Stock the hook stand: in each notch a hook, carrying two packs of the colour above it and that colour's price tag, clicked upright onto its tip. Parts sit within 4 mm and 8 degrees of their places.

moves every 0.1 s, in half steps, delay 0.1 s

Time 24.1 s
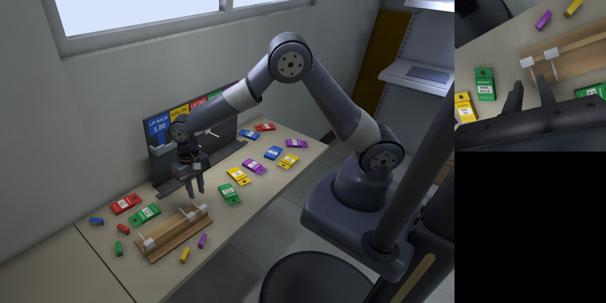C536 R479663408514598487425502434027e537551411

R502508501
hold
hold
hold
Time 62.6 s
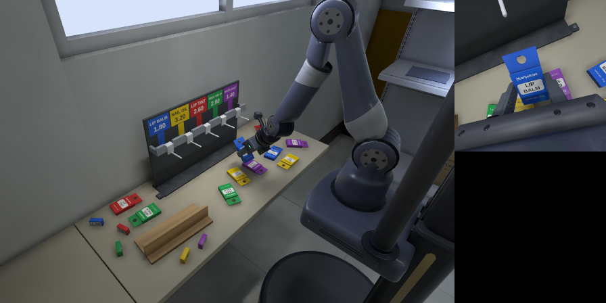C536 R519659463456577547573500568049e564532429

R410482411527486521500
R408482414525488523500
R404484418524490524500
R401484422521494525500
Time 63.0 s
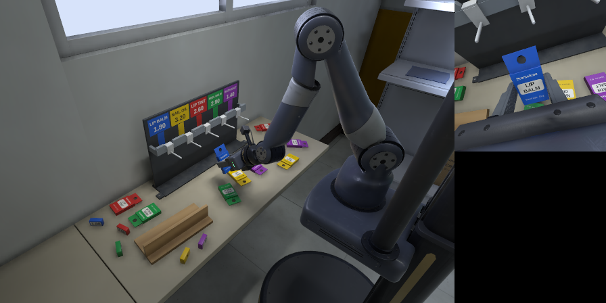C536 R499655444441558556567497574049e551537412

R404484428520496523500
R407484434517500524500
R420484447511502519500
R442486464506500512500
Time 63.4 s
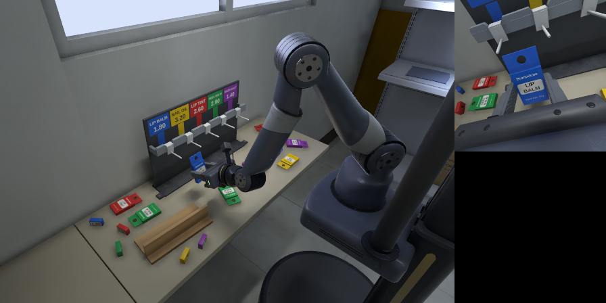C536 R477652428432538562567498574049e540547397

R464490481502500507500
R481494492
R492496497
hold
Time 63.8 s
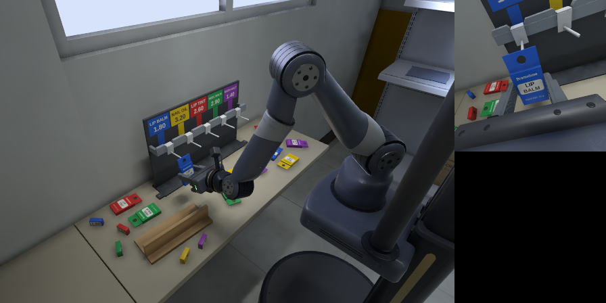C536 R470651424430534563567500574049e538551393

hold
hold
R502498501
hold
R502498504
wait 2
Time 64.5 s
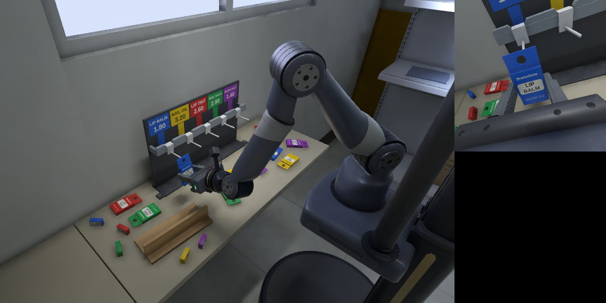C536 R470651424430534563567500574049e538551393

hold
R498498506
R492498514
R488500518
R484500520
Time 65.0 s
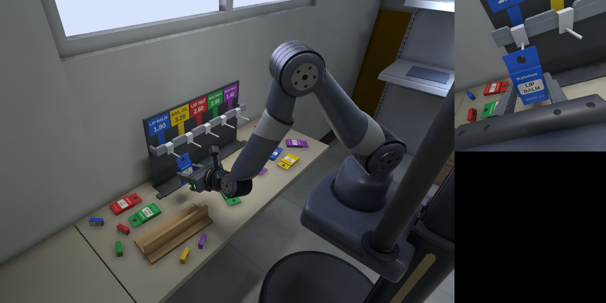C536 R469651426430535563567500574049e538551394

R482500519
R482500519
R481500521
R482502519
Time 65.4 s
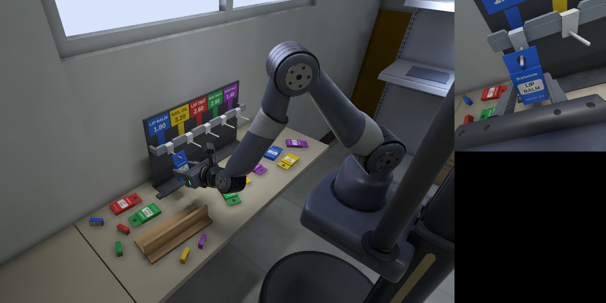C536 R464651430430535563567500574049e536552397

R485502516
R488502511
R494504508
R498504506
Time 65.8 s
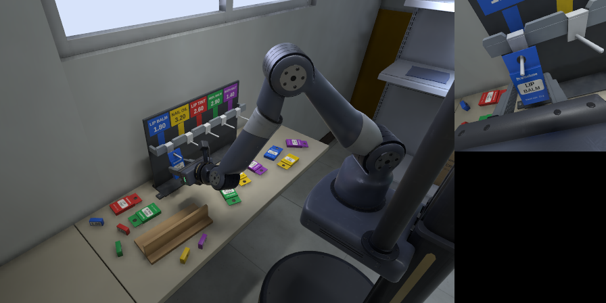C536 R461652433431535563567500574049e534554400

hold
hold
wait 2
R503498500500500500515
hold
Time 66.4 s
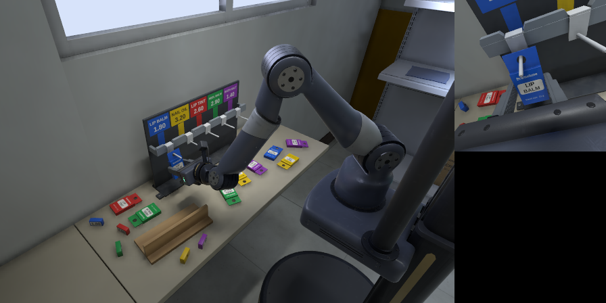C536 R460653434430535563567500574049e534554400

hold
hold
R503500500
R512500492
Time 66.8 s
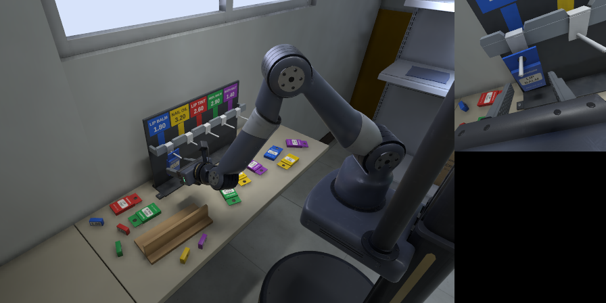C536 R460653434430535563567500574064e534554400

R526498483
R548498482491500498500
R569500491479500494500
R587502516465504490500
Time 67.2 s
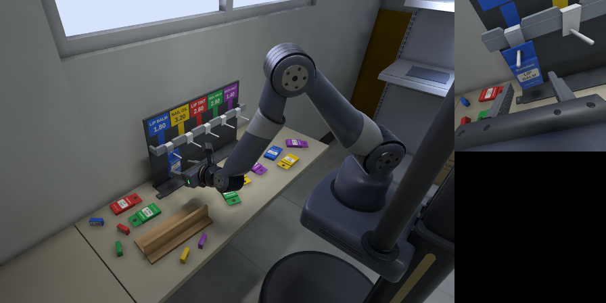C536 R466653431431537562567501574064e536552398

R600506541452510487500
R603508557443516488500
R598510563442520490500
R596510566443526491500
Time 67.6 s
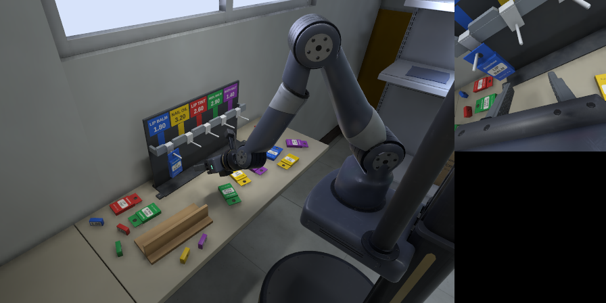C536 R486654438438561550573519566064e550538408

R595510567443530491500
R592510568446534490500
R592510571448536492500
R586510568449536493500
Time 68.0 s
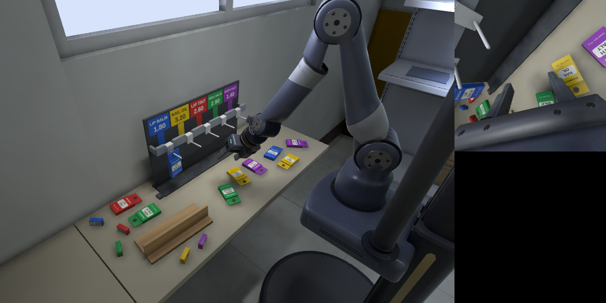C536 R506656453453582531586536535064e565530422

R586514568451538491500
R585516567453536488500
R583516569453536488500
R580516566456534488500
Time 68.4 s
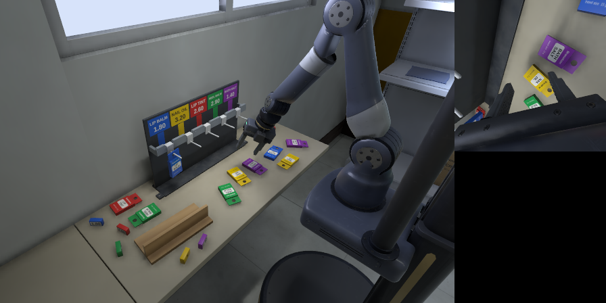C536 R524659467464593509593537496064e575530435

R580516566456532488500
R579520568454530487500
R576524565458528485500
R570532560461524484500
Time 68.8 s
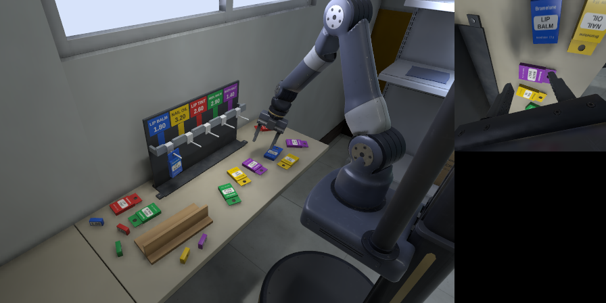C536 R541663482471595485590521462064e580536452

R557534550467518487500
R538534535479510491500
R521528519491504495500
R508518506497502498500
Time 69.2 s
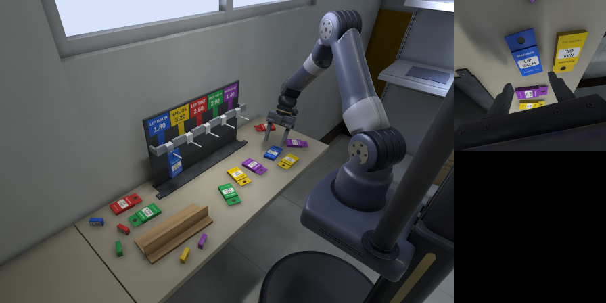C536 R554670493477591465585501447064e584547468

R503510502
R501504498
hold
hold
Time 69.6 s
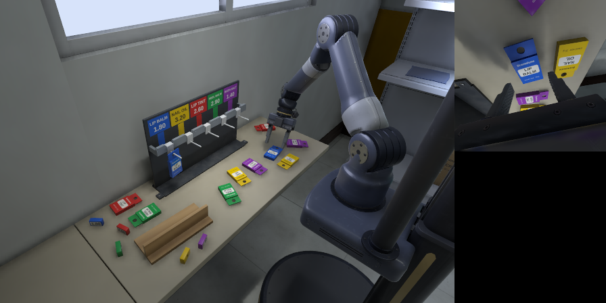C536 R555673495478591464584499446064e584550471

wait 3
R500498497
hold
R500500497
hold
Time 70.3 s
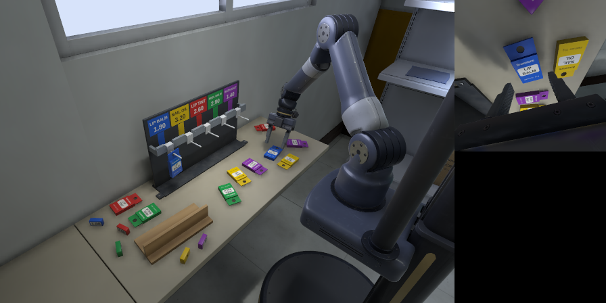C536 R554673494478591464584499446064e584550471

hold
R501514498
R500530497
R500538497
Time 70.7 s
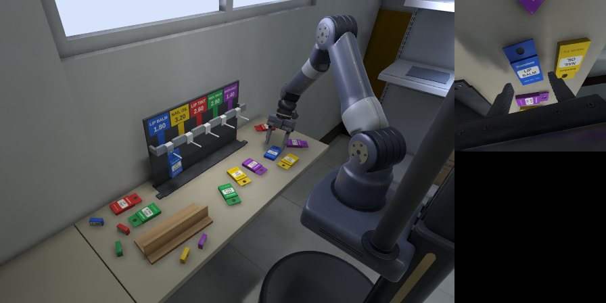C536 R554675494478591464584499446064e583550471

R500540500
R500530500
R501514498
R501504498
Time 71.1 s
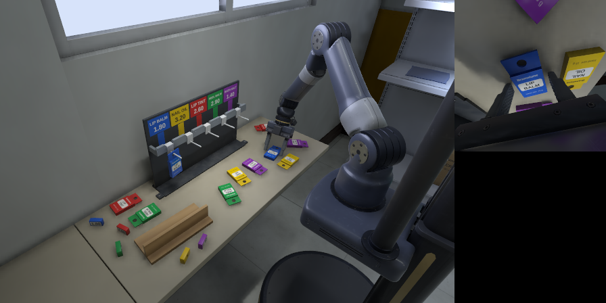C536 R554682494478591464584499446064e582556475

hold
hold
R501498498500500500483
hold
hold
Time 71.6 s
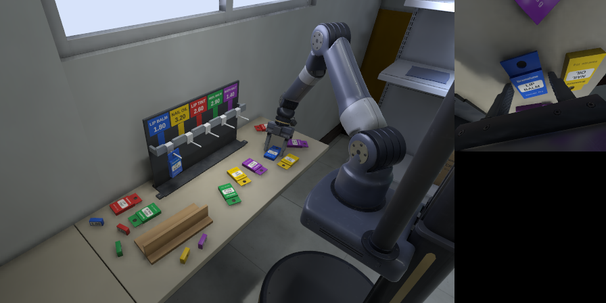C536 R554683494478591464584499446059e582556476

hold
R501496498
R501484498
R497468495502500501496
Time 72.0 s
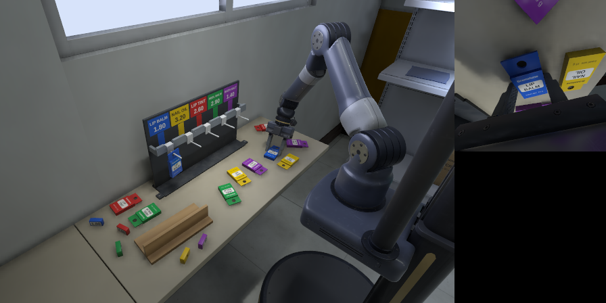C536 R554682494478591464584499446049e582556475

R479452475511494506500
R459442452523488510500
R441444433533482513500
R430454421540474514500
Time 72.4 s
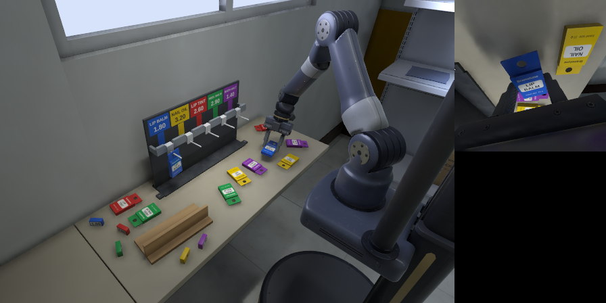C536 R548672487475593474587510452049e581546466

R427464419543470514500
R425468420544468515500
R424472419546464513500
R423474421548460510500
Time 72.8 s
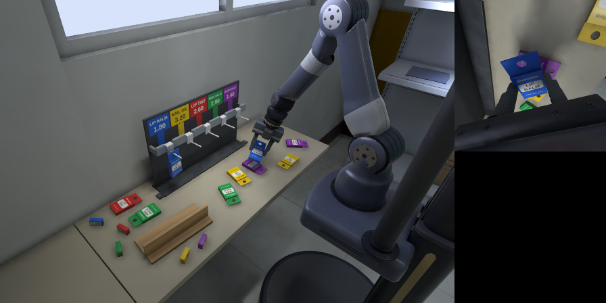C536 R532664469468595499593531481049e575533445

R421476422549458509500
R420476424548458510500
R419476422548460510500
R416476423551460510500
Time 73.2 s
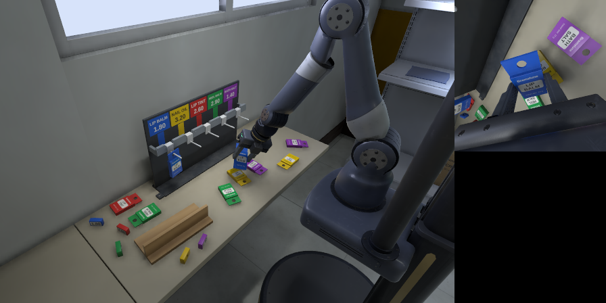C536 R515660452459588522590536524049e569530427

R413476426552462508500
R410476426555466508500
R409478428555470508500
R404480431554474510500
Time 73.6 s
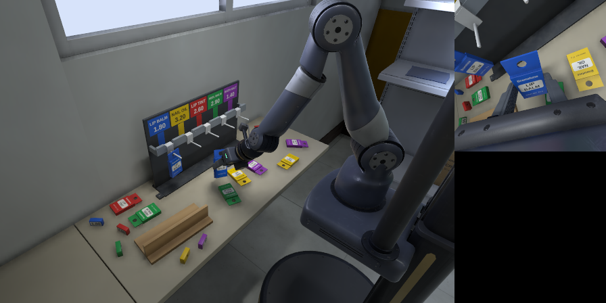C536 R496655436445572542577523560049e559532412

R402482443551482510500
R410484456547488509500
R428488478534494509500
R447494499521498506500
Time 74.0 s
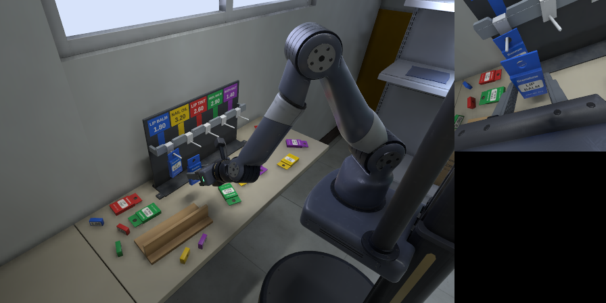C536 R475651425435550557567502574049e546542397

R468496508
R487498507
hold
hold
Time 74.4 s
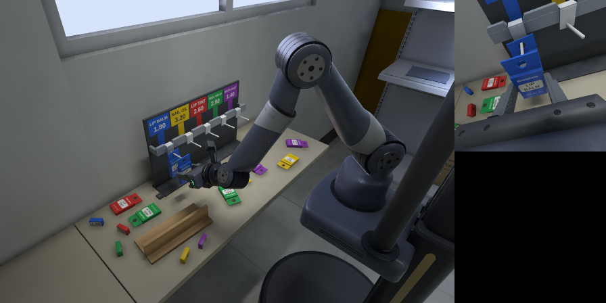C536 R469651426434545560567499574049e541547396

R502498501
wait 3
R503498502
hold
R503498502
hold
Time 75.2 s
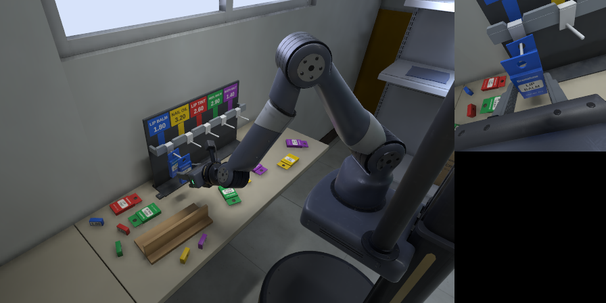C536 R469651426434545560567499574049e541547396

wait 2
R498500506
R490500513
R485502516
R483502518
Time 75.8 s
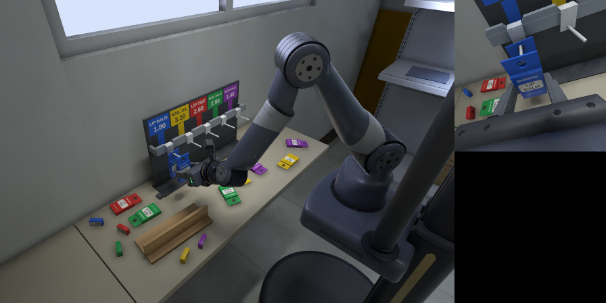C536 R467651428434545560567499574049e540547397

R483500518
R485498519
R488500516
R488504511
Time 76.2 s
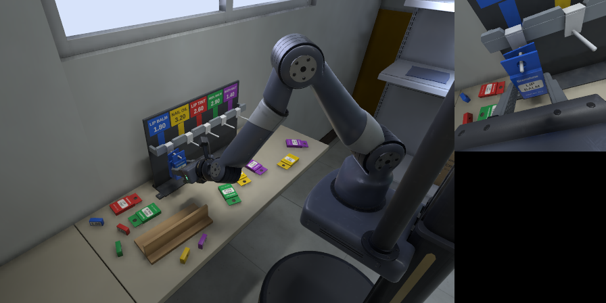C536 R463652431434546560567499574049e539549400

R494504508
R499504504
hold
hold
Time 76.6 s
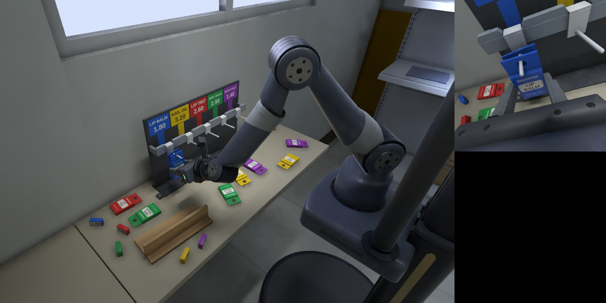C536 R462653433434546560567499574049e537550401

R502498501
hold
R502498501502500501515
hold
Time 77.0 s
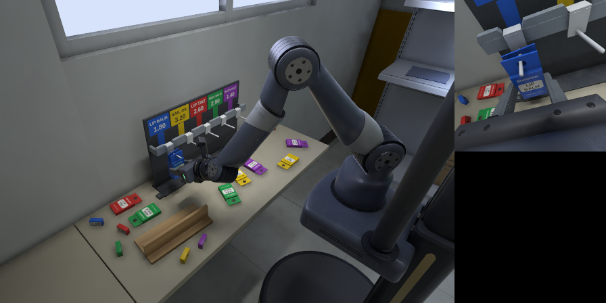C536 R462653433434545560567499574049e537550401

R501498498500500500500
hold
R503498500
R512498492
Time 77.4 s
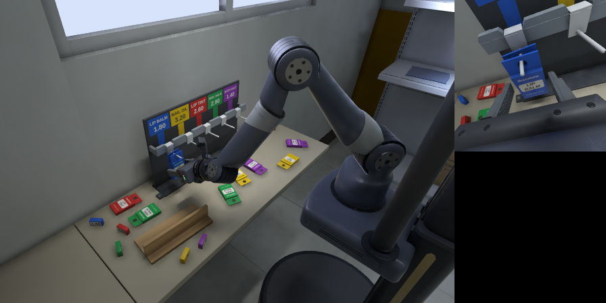C536 R462653433434545560567499574064e537550401

R524498483501498498500
R537498479503492492500
R551498477508482483500
R557498486516466470500
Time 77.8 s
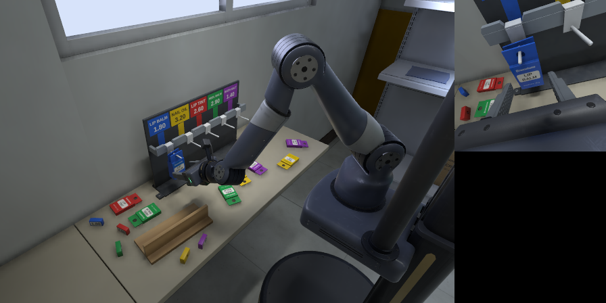C536 R467653429433547558564495577064e539548399

R560502502524454457500
R557506515527446453500
R553506520529442451500
R551506525529442454500
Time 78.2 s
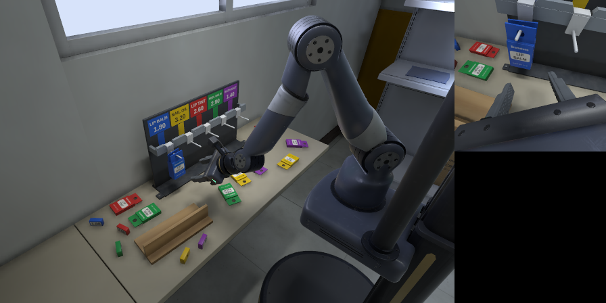C536 R480654429432559543526465590064e547540404

R550508527529440457500
R549510529531438458500
R549510531531436458500
R547510535532436459500
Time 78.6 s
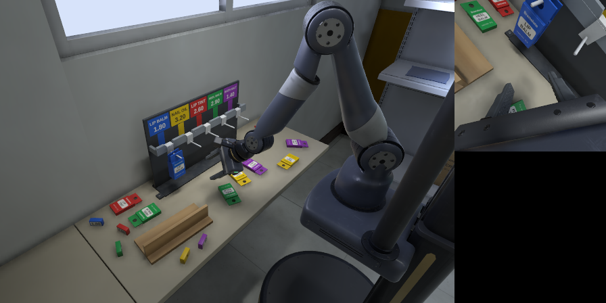C536 R490656435438573527470445578064e556534413

R544512535531436461500
R544514535530436462500
R544514535530434462500
R544516535530432462500
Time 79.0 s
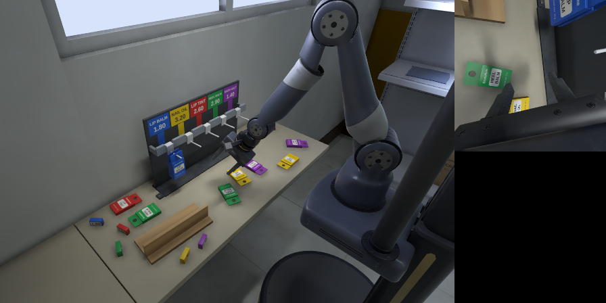C536 R500658442450585518424447538064e562532420

R544520538530432460500
R544524540530430460500
R540526540527432460500
R538530535524436460500
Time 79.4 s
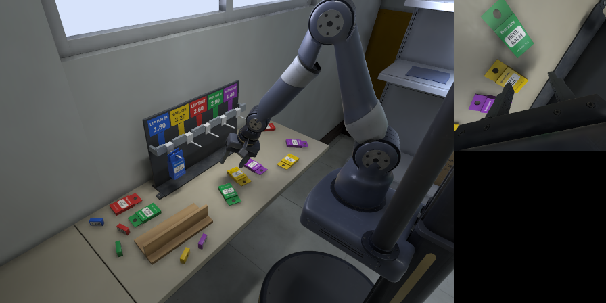C536 R509663450469594516406471482064e562532425

R532534533523442465500
R523534523516458474500
R513530513510476485500
R508522506505490494500
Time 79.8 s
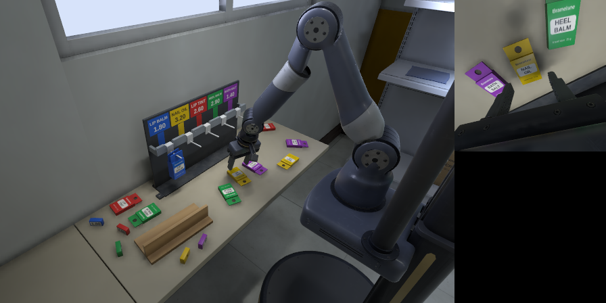C536 R515671456484597520416498445064e557537429

R502510501501498498500
R503502500
R503500500500500500500
hold
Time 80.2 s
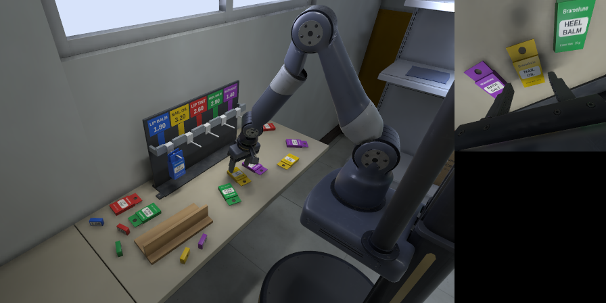C536 R515673456486597521418500443064e554539430

hold
R500514500
R500530500
R500540500
R501540498
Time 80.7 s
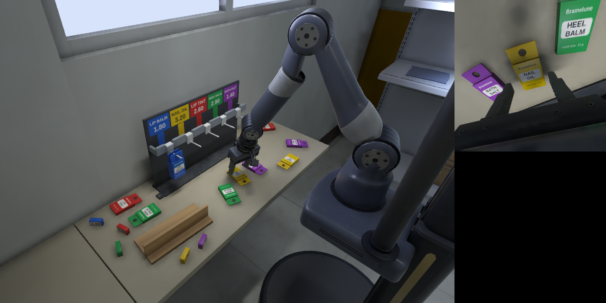C536 R515677456486597521418500443064e552541431

R503528500
R503514500
hold
hold
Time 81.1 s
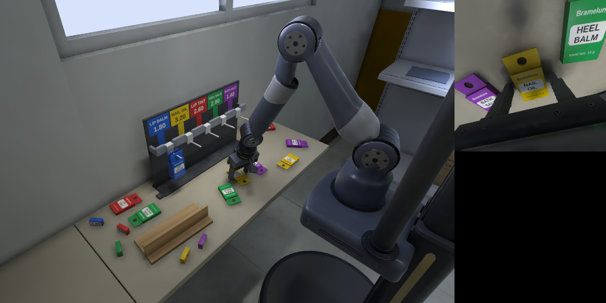C536 R515683456486597521418500443064e547546433

R502500501
hold
R502498501500500500483
hold
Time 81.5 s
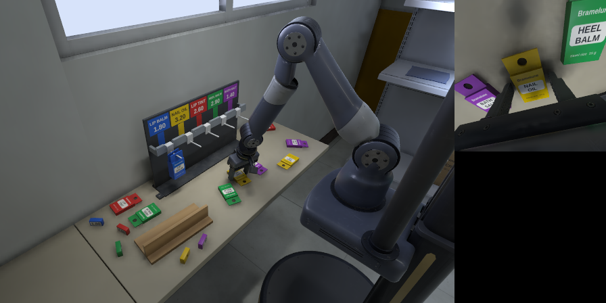C536 R515683456486597521418500443064e547546434

hold
hold
R501496498
R501480498499502502500
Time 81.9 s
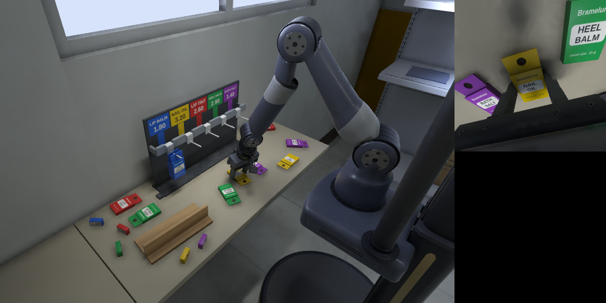C536 R515683456486597521418500443049e547546434

R500462497498508506496
R493452489489532520500
R486448479481558536500
R480452474475574547500
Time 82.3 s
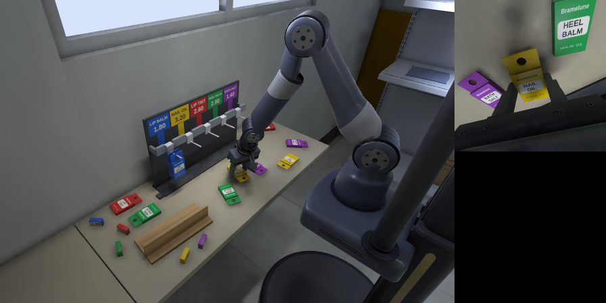C536 R514676455482596519412493452049e552541432

R477460474471580549500
R477468477471576546500
R477472477472572544500
R477474477474568543500
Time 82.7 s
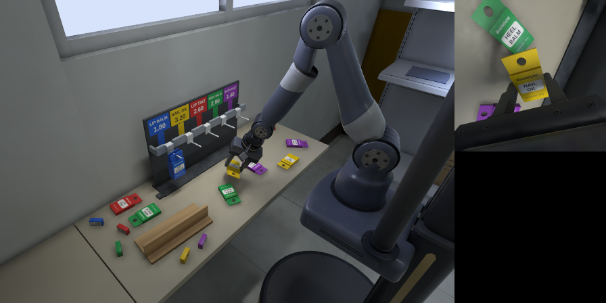C536 R509667450459589518411457511049e559535428

R477474477474568543500
R476474479472566544500
R475476480470566548500
R477478481470562548500
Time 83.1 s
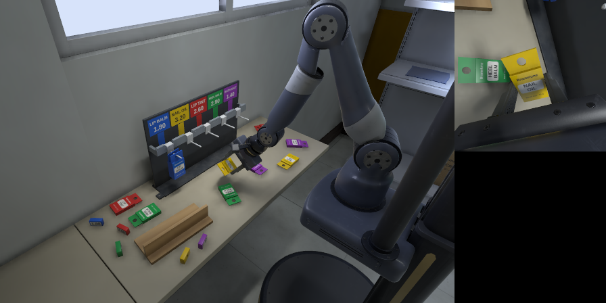C536 R504662445443577527448440561049e558535423

R474476482470562550500
R472476483470560553500
R471476485471556556500
R470476486471554559500
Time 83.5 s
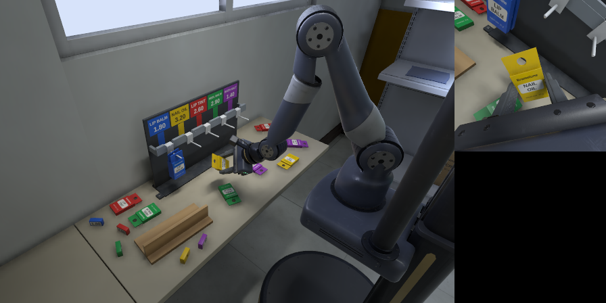C536 R498657442433561541505448586049e551538416

R467478489473550560500
R463480496476544560500
R463484504479536555500
R468488511486524540500
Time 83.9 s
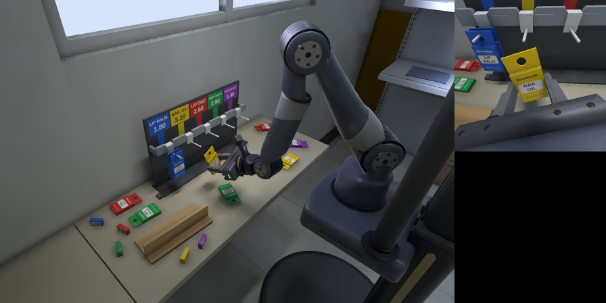C536 R490652439428540558555480581049e542545406

R473494514493514525500
R484496513497506510500
R493498509499502504500
hold
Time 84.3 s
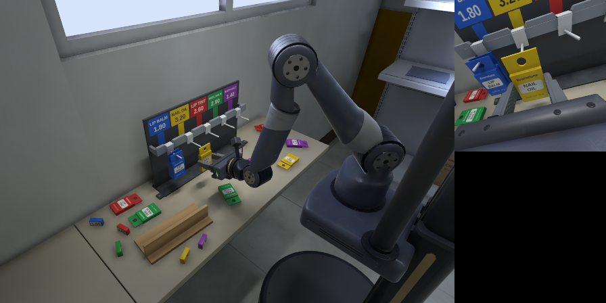C536 R484651442429529564567499574049e537550405

R500500500500500500500
hold
hold
R497500508498500499500
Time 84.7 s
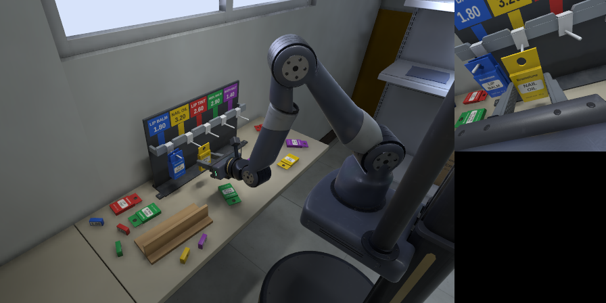C536 R483651442429529564567499574049e537550405

R490500515
R485500519
R483500518
R482500519
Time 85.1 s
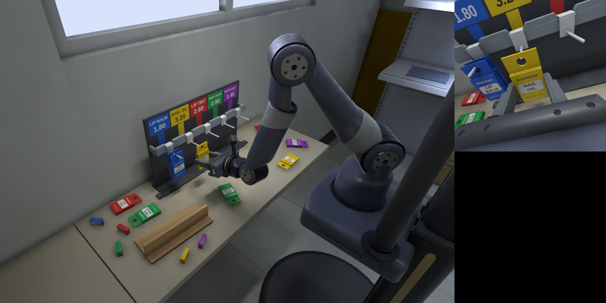C536 R481651445429529564567499574049e537550407

R482500519
R481500521
R482500519
R485502516
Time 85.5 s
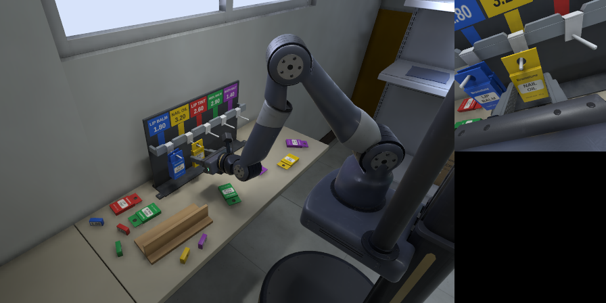C536 R477651449429529564567499574049e536551410

R489504514
R494506508
R498504503
hold
